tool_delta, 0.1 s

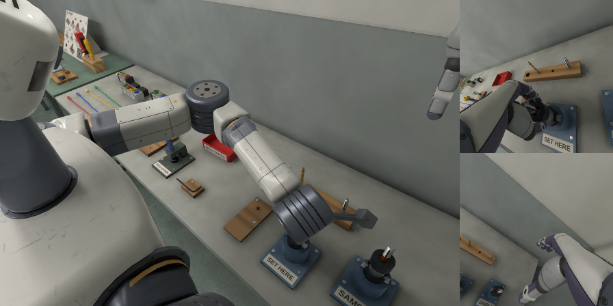R 273 190 308, 0 100 0, 71 0 71, 96, tips 15 -12 123, 21 106 124, 4 106 125, -13 107 122, -28 104 102. L 115 542 340, 0 100 0, -15 0 -99, 36, tips 15 -20 124, 24 -71 125, 6 -72 125, -10 -40 63, -21 -39 57. Camera 674, -6 66 75, 100 8 0

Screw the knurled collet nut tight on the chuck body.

R500500500 L500500500500500552485t500490498i499507498m500504499r500500498l500500498
